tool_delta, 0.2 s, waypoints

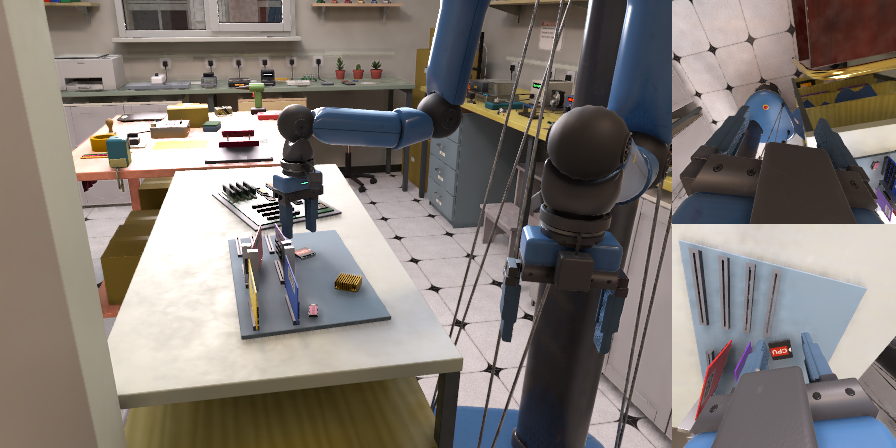R -79 420 1043, 0 100 1, 80 -1 60, 49. L 253 343 526, -1 100 -1, -98 -1 21, 94. Base. Camera 477, 0 37 93, 100 0 0

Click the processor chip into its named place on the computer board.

R478491509500499500500 L500500500 B500500500
